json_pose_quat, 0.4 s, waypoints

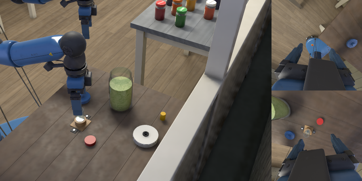R 467 -342 182, 0 0 -100, 0 -100 0, 94. L 446 113 182, 0 0 -100, 0 -100 0, 94. Base. Camera 620 -1117 916, 3 75 -66, 100 -1 3
{"right": {"position": [0.467, -0.342, 0.182], "rotation": [0.000, -1.000, 0.000, 0.000], "gripper": 0.094}, "left": {"position": [0.446, 0.113, 0.182], "rotation": [0.000, -1.000, 0.000, 0.000], "gripper": 0.094}, "base": [0.000, 0.000, 0.000]}

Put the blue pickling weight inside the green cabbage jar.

{"right": {"position": [0.468, -0.341, 0.181]}, "left": {"position": [0.447, 0.114, 0.182]}, "base": [0.010, -0.091, 0.167]}
